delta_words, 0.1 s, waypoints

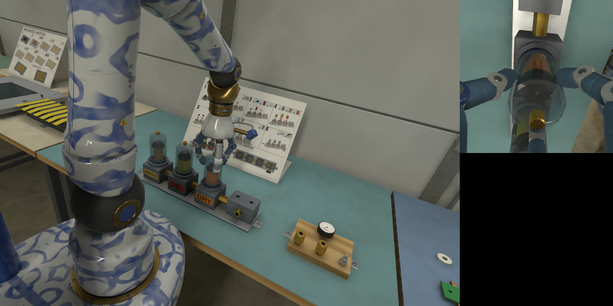R 5 370 600, 0 100 0, -79 0 -62, 44, tips 0 -29 147, 26 15 146, -27 16 146. Base. Camera 510, 6 48 87, 99 -13 0

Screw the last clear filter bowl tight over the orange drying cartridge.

R right 0 cw 36 close 14t500520491i476487488m524485488 B500500500
